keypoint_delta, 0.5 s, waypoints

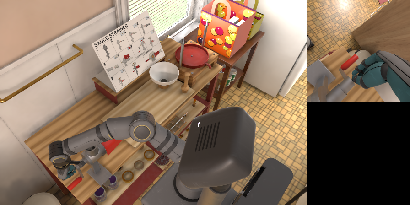R -333 1048 476, 25 81 54, -54 58 -61, 0, tips 12 36 103, 17 46 106, 3 47 105. Base. Camera 1220, 0 78 63, 100 -1 0

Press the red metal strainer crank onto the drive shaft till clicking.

R489498488506494506495506494t502487504i500499500m500500500 B500500500
